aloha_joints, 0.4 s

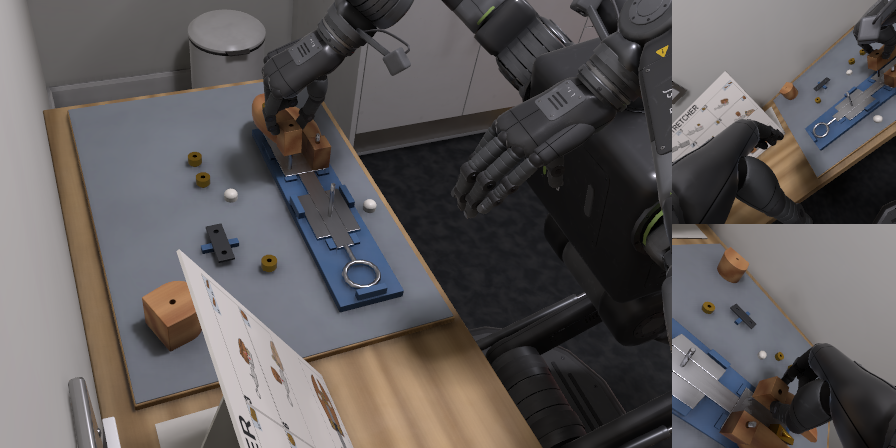R joints 143 50 -105 123 81 -79 63, 483 -180 103, 4 -15 -99, 99 14 2, 10, tips 15 30 124, 15 65 125, 7 45 62, -10 42 56, -22 42 51. L joints 138 35 -59 130 109 -114 99, 310 106 209, 0 0 -100, -100 0 0, 96, tips 15 12 123, 21 -106 124, 4 -106 125, -13 -107 122, -28 -104 102. Torso joints 142. Camera 715 605 718, -27 -66 -70, -95 30 9
[2.415, 0.606, -1.032, 2.261, 1.899, -1.983, 1.719, 1.00, 0.015, 0.012, 0.123, 0.021, -0.106, 0.124, 0.004, -0.106, 0.125, -0.013, -0.107, 0.122, -0.028, -0.104, 0.102, 2.492, 0.866, -1.836, 2.155, 1.421, -1.382, 1.102, 0.10, 0.015, 0.030, 0.124, 0.015, 0.065, 0.125, 0.007, 0.045, 0.062, -0.010, 0.042, 0.056, -0.022, 0.042, 0.051, 0.142]

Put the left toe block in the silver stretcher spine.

[2.415, 0.605, -1.032, 2.262, 1.899, -1.983, 1.720, 1.00, 0.015, 0.012, 0.123, 0.021, -0.106, 0.124, 0.004, -0.106, 0.125, -0.013, -0.107, 0.122, -0.028, -0.104, 0.102, 2.484, 0.866, -1.840, 2.154, 1.421, -1.382, 1.099, 0.00, 0.018, 0.062, 0.111, 0.021, 0.033, 0.111, 0.007, 0.045, 0.062, -0.011, 0.042, 0.057, -0.022, 0.042, 0.051, 0.142]
